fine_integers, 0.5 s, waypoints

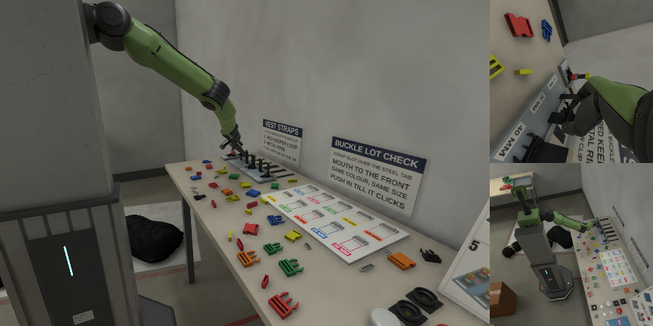R 335 -700 80, 1 -67 -74, 100 2 0, 19, tips 15 22 124, 15 68 125, 7 45 63, -10 43 56. Base. Camera -793 -193 439, 86 -40 -32, -41 -91 1
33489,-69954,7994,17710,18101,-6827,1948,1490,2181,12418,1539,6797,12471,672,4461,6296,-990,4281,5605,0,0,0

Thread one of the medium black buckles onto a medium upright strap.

33643,-71196,11336,17470,18294,-6644,447,1551,2985,12293,1625,6069,12295,674,4463,6287,-988,4251,5621,1,0,5
